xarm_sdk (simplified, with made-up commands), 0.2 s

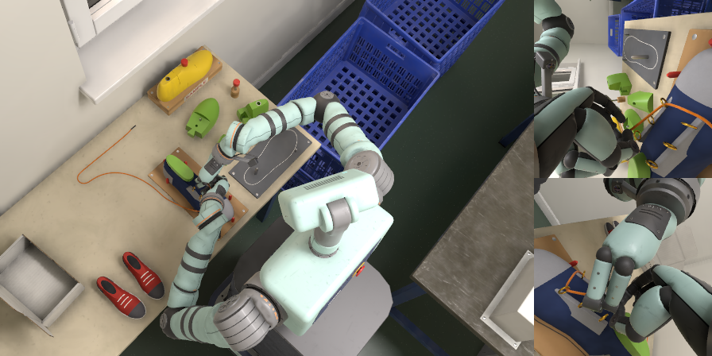R 414 -11 918, 25 7 -96, -5 100 6, 0, tips 15 32 90, 16 43 92, 5 38 53. L 393 -15 915, 66 -6 -75, 3 100 -5, 5, tips 15 -27 90, 15 -53 92, 5 -36 62. Base. Camera 39 414 2436, 15 -34 -93, -74 -66 12
right.set_servo_cartesian([414.3, -11.1, 918.4, 176.5, 14.9, -178.1])
right.set_gripper_position(0)
right.move_thumb(14.8, 31.5, 90.5)
right.move_index(16.2, 42.6, 91.8)
right.move_middle(5.5, 37.6, 53.4)
left.set_servo_cartesian([392.8, -15.1, 915.2, -176.0, 41.4, -179.2])
left.set_gripper_position(56)
left.move_thumb(14.6, -26.6, 90.2)
left.move_index(15.2, -52.6, 91.7)
left.move_middle(5.5, -36.4, 62.1)
base.move(0.0, 0.0, 0.0)

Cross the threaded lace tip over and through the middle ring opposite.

right.set_servo_cartesian([414.1, -11.0, 918.4, 176.5, 14.9, -178.1])
right.move_thumb(16.7, 46.5, 81.2)
right.move_index(19.0, 28.9, 81.4)
right.move_middle(5.5, 37.1, 53.7)
left.set_servo_cartesian([398.4, -16.2, 912.0, -176.2, 40.7, -178.7])
left.set_gripper_position(58)
left.move_thumb(14.7, -26.3, 90.3)
left.move_index(14.8, -52.2, 92.0)
left.move_middle(5.5, -36.4, 62.2)
base.move(0.0, 0.1, 0.0)
